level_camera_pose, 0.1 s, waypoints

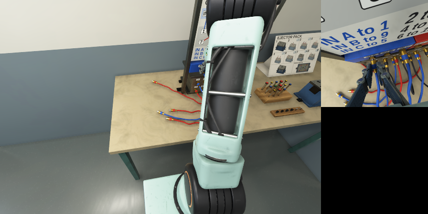R 252 461 660, -7 91 41, 99 0 17, 15. Base. Head -9 50. Camera 689, 0 77 64, 100 0 0
R563615415493591541599500517015 B500500500 E500500

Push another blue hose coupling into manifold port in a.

R562615421494590544599499516000 E503499
